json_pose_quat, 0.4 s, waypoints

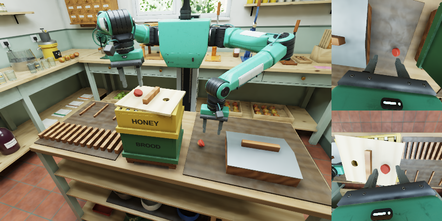R 739 -76 348, -1 7 -100, 19 -98 -7, 52. L 657 238 112, 0 0 -100, 0 -100 0, 52. Camera 1273 218 587, -81 -25 -52, -28 96 -4
{"right": {"position": [0.739, -0.076, 0.348], "rotation": [0.037, -0.995, -0.095, 0.003], "gripper": 0.052}, "left": {"position": [0.657, 0.238, 0.112], "rotation": [0.002, 1.000, -0.001, 0.000], "gripper": 0.052}}

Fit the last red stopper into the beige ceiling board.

{"right": {"position": [0.732, -0.072, 0.347], "rotation": [0.024, -0.944, -0.328, 0.001]}}
